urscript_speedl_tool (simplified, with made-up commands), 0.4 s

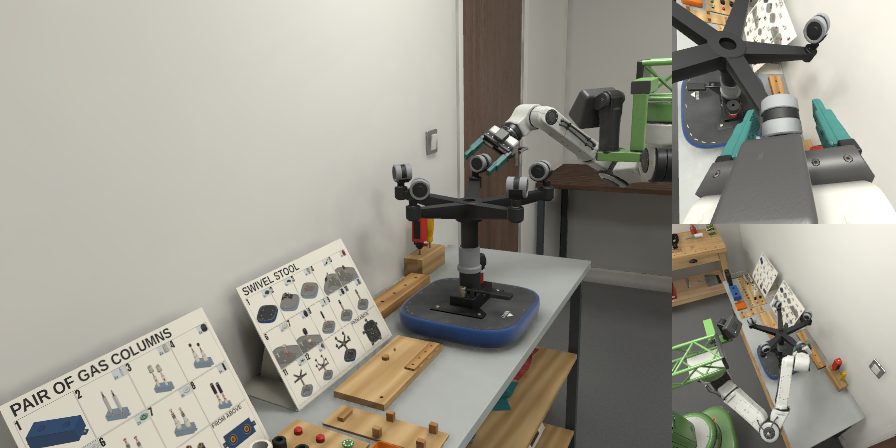R 409 311 1801, -76 53 -37, -64 -51 58, 78. Base. Camera 729, -2 25 97, 100 6 0

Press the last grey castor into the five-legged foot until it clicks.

speedl(in_tool([-0.002, 0.001, -0.043, 0.00, 0.00, 0.00]), a=5)
rq_move(45)
set_base([0.000, 0.000, 0.000])
